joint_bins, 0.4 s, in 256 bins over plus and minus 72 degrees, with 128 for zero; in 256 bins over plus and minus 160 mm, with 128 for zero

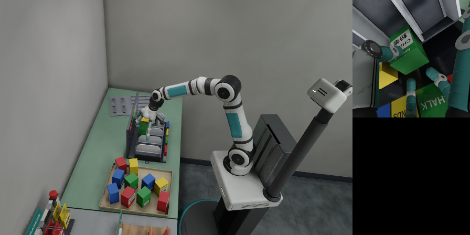R joints 41 22 104 14 39 -39, 529 -355 164, 30 -6 -95, 93 -20 31, 56, tips 0 -37 146, 110 -36 132, 21 29 147, -21 29 147, -112 -37 130. Torso joints 683. Base. Camera 654 774 1228, -21 -73 -65, -98 16 13

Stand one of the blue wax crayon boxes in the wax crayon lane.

125 120 129 125 135 143 94 128 127 128 129 128 127 129 129 128 128 129 128 128 128 128 128 128 128 128
